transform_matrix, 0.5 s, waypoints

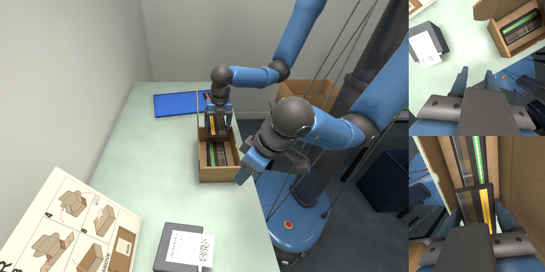R 483 -84 116, 0 -1 -100, 97 -23 0, 77. L 526 233 205, 19 -22 -96, -81 -59 -2, 39. Base. Camera 732 532 635, -23 -72 -65, -96 28 2
right matrix: 0.232 0.973 0.000 0.483 0.973 -0.232 -0.009 -0.084 -0.008 0.002 -1.000 0.116; gripper: 0.077
left matrix: 0.556 -0.809 0.190 0.526 -0.778 -0.587 -0.222 0.233 0.291 -0.025 -0.956 0.205; gripper: 0.039
base: 0.000 0.000 0.000

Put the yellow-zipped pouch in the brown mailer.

right matrix: 0.241 0.971 0.000 0.513 0.971 -0.241 0.000 0.019 0.000 0.000 -1.000 0.116; gripper: 0.069
left matrix: 0.556 -0.809 0.190 0.526 -0.778 -0.587 -0.223 0.233 0.292 -0.024 -0.956 0.205
